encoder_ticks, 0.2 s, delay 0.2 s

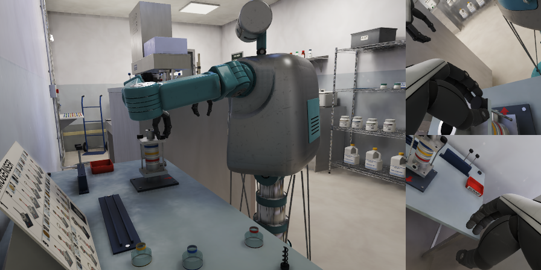R joints 96 55 -83 127 77 -63 31, 420 -128 258, 0 0 -100, 70 71 0, 38, tips 14 20 124, 24 73 125, 7 73 125. L joints 63 70 -55 118 109 -73 -47, 370 242 207, 0 1 -100, -1 100 1, 21, tips 17 -29 124, 25 -65 125, 6 -66 125. Torso joints 365. Base. Camera -372 1018 393, 56 -81 -18, -82 -57 -3
3140,2669,1100,3494,2922,1332,2403,38,14,20,124,24,73,125,7,73,125,2768,2840,1421,3385,3289,1213,1514,21,17,-29,124,25,-65,125,6,-66,125,365,0,0,2048

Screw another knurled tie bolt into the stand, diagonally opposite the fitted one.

3140,2668,1100,3493,2922,1332,2402,38,15,20,124,24,73,125,7,73,125,2755,2959,1388,3613,2911,1384,2244,18,15,-29,124,24,-63,125,7,-62,125,365,0,0,2048
